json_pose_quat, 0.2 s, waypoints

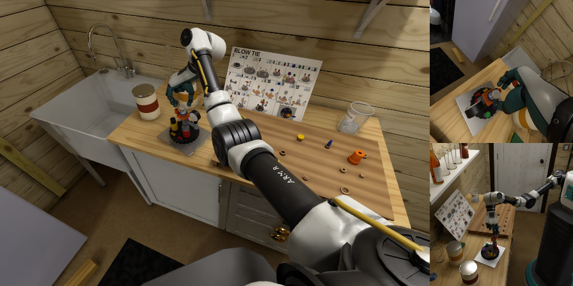R 651 -126 1124, 1 2 -100, 42 91 3, 34, tips 15 22 125, 24 72 125, 6 71 126, -10 42 60, -22 39 55. Base. Head -21 48. Camera 67 -31 1548, 62 -24 -75, -36 -93 0
{"arm": {"position": [0.651, -0.126, 1.124], "rotation": [0.004, 0.213, 0.977, 0.013], "gripper": 0.034, "thumb": [0.015, 0.022, 0.125], "index": [0.024, 0.072, 0.125], "middle": [0.006, 0.071, 0.126], "ring": [-0.010, 0.042, 0.060], "little": [-0.022, 0.039, 0.055]}, "base": [0.000, 0.000, 0.000], "head": [-0.367, 0.839]}

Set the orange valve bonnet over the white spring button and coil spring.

{"arm": {"position": [0.651, -0.125, 1.145], "gripper": 0.043, "thumb": [0.015, 0.017, 0.125], "index": [0.024, 0.076, 0.125], "middle": [0.006, 0.076, 0.126], "ring": [-0.010, 0.040, 0.064], "little": [-0.021, 0.039, 0.058]}}
